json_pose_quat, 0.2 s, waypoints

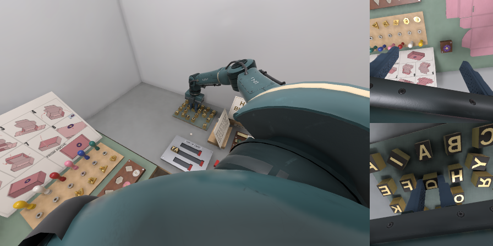R 516 -502 32, 0 -1 -100, -95 -33 0, 23. L 433 392 400, 0 0 -100, 0 100 0, 110. Base. Head -41 49. Camera 88 -51 593, 49 -43 -75, -66 -75 0
{"right": {"position": [0.516, -0.502, 0.032], "rotation": [0.001, 0.814, -0.580, 0.003], "gripper": 0.023}, "left": {"position": [0.433, 0.392, 0.400], "rotation": [0.000, 0.000, 1.000, 0.000], "gripper": 0.110}, "base": [0.000, 0.000, 0.000], "head": [-0.716, 0.856]}

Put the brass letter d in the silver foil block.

{"right": {"position": [0.516, -0.502, 0.041], "gripper": 0.000}}
